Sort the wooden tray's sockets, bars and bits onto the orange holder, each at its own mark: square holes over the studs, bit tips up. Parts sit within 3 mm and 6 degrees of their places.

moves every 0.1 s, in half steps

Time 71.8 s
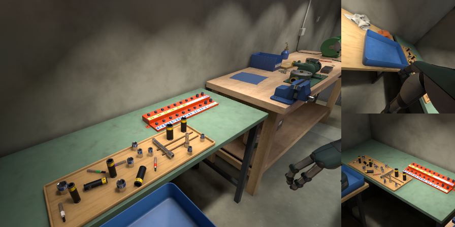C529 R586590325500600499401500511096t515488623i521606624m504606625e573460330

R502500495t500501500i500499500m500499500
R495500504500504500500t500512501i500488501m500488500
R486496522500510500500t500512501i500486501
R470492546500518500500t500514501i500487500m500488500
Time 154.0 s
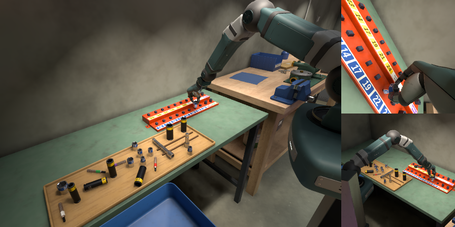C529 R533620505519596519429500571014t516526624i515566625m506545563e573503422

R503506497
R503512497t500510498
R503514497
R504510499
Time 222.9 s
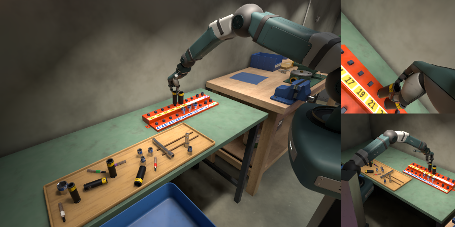C529 R502603506508600506435500576013t515527624i515566625m507545563e563506418

hold
hold
R501500496506494499500
R501502494510488498500t501510497i502489497
R503504493
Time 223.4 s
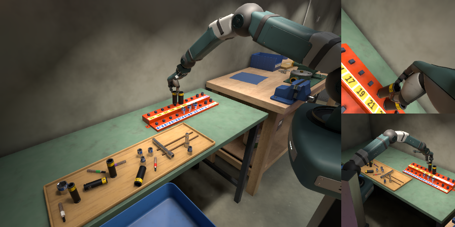C529 R502604505508599510432498573013t515527624i515566626m507545563e563505418

R503504497t500509498i501490498
R504506499
R504506499i501491498
R504506499497506503500t501509498
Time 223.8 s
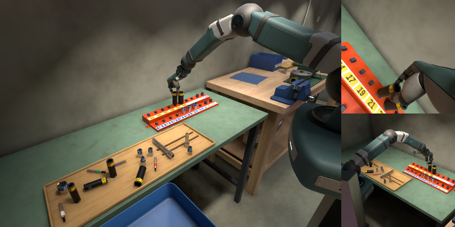C529 R502604505508599511431498572014t514527624i515566626m507545563e563506418

R504506499491512506500
R506506501489516507500
R508506500489516507500
R506502499493510506500
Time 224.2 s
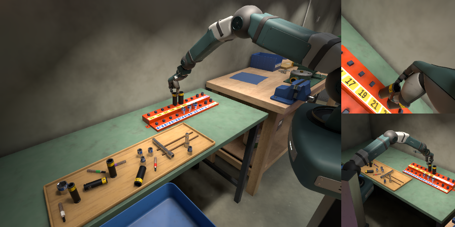C529 R502606505505600504439500579014t515526624i515566626m507545563e563507419

hold
hold
R504496499500500500500
hold
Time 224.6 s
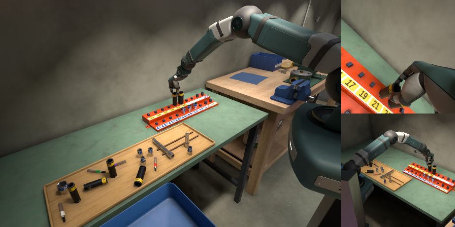C529 R502606505504600503440500580014t515526624i515566626m507545563e563507419

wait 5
R503496497
hold
hold
hold
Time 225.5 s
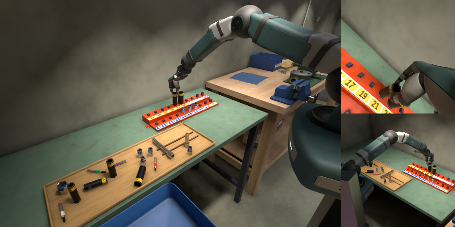C529 R502605505504600503440500580014t515526624i515566626m507545563e563507419

R504504499
R504508499
R504510499
R502506500
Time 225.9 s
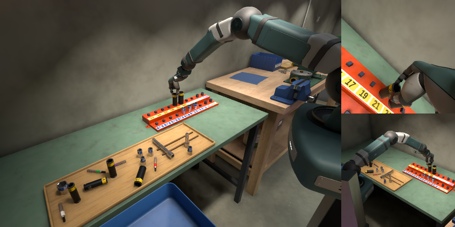C529 R503607505504600503440500580014t515526624i515566626m507545563e563508419

hold
R503500497
hold
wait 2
R504502499t501505499i501495499
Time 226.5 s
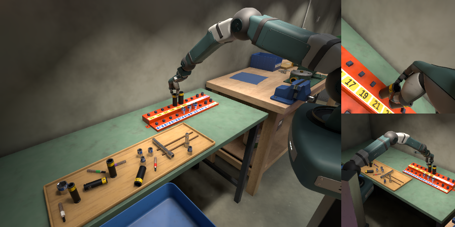C529 R502608505504600503440500580014t515527624i515566626m507545563e563509419

Rt501500500i500499500
Rt500498500i500502500
R503500497t500496500i500504500
Rt500493500i500507500m500499503
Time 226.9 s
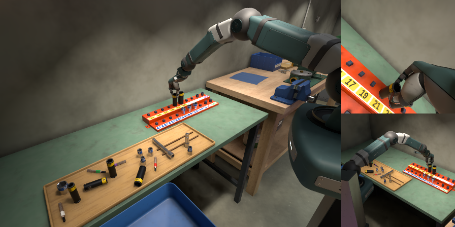C529 R502608505504600503440500580017t515524624i515569626m507545563e563509419

Rt500495500m500499506
Rt500498500m500500506
Ri500500499m499500506
Rm499500505
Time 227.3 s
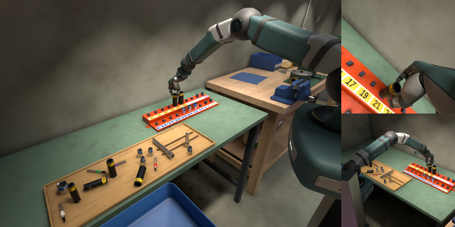C529 R502608505504600503440500580024t515520624i515574626m507544570e563509419

hold
R504490499m500500502
R504470499
R499456488500498500500m500500501
